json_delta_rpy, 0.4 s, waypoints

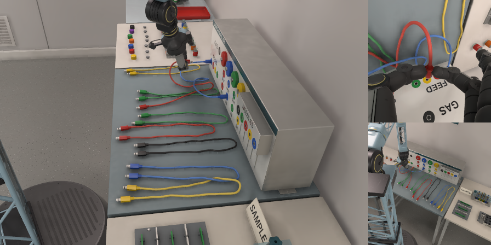R 701 -41 953, 48 16 -86, 45 80 39, 9, tips 0 -18 159, 30 94 177, 0 14 160, -30 96 176. Camera 35 -1026 1566, 44 65 -62, 84 -54 3

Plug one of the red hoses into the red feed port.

{"arm": {"position": {"x": 65.6, "y": 16.8, "z": -45.9}, "rotation": {"roll": -5.9, "pitch": -4.7, "yaw": 8.2}, "grip": 0.00, "thumb": {"thumb_x": 0.0, "thumb_y": 24.5, "thumb_z": -17.4}, "index": {"index_x": 0.0, "index_y": 0.2, "index_z": -0.1}, "middle": {"middle_x": 0.0, "middle_y": -36.3, "middle_z": -28.5}, "ring": {"ring_x": 0.0, "ring_y": -0.1, "ring_z": 0.1}}}
